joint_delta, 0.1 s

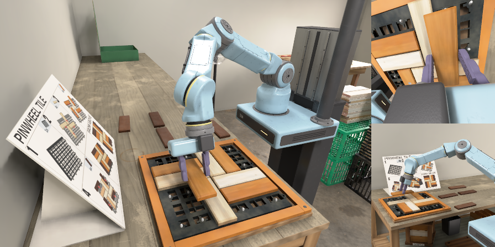R joints -11 62 51 70 -50 61 -51, 586 428 951, -1 35 -94, 100 0 -1, 45. Torso joints 538. Base. Camera 777 847 1304, -29 -85 -44, -95 32 0

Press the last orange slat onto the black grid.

R463532487432494520483491 B500500500
